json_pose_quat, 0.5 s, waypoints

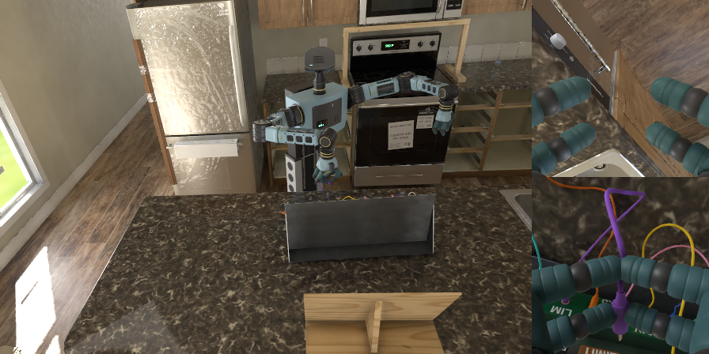R 491 -303 201, -1 0 -100, 20 98 0, 0, tips 19 -4 108, 19 6 107, -19 10 106, -19 -10 107. L 524 395 220, 0 0 -100, -34 94 0, 35, tips 19 26 110, 19 -26 110, -19 -25 110, -19 26 111. Base. Camera 1583 -1185 1146, -74 40 -54, 52 85 -8
{"right": {"position": [0.491, -0.303, 0.201], "rotation": [0.007, -0.103, -0.995, 0.001], "gripper": 0.000, "thumb": [0.019, -0.004, 0.108], "index": [0.019, 0.006, 0.107], "middle": [-0.019, 0.010, 0.106], "ring": [-0.019, -0.010, 0.107]}, "left": {"position": [0.524, 0.395, 0.220], "rotation": [0.002, 0.174, -0.985, 0.002], "gripper": 0.035, "thumb": [0.019, 0.026, 0.110], "index": [0.019, -0.026, 0.110], "middle": [-0.019, -0.025, 0.110], "ring": [-0.019, 0.026, 0.111]}, "base": [0.000, 0.000, 0.000]}

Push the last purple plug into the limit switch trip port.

{"right": {"position": [0.580, -0.331, 0.176], "rotation": [0.001, -0.266, -0.964, 0.003], "thumb": [0.019, 0.008, 0.096], "index": [0.019, -0.013, 0.089], "middle": [-0.019, -0.007, 0.091], "ring": [-0.019, 0.007, 0.091]}, "left": {"position": [0.524, 0.395, 0.219], "rotation": [0.002, 0.175, -0.985, 0.002], "thumb": [0.019, 0.026, 0.111], "index": [0.019, -0.025, 0.110], "middle": [-0.019, -0.026, 0.109], "ring": [-0.019, 0.027, 0.111]}}
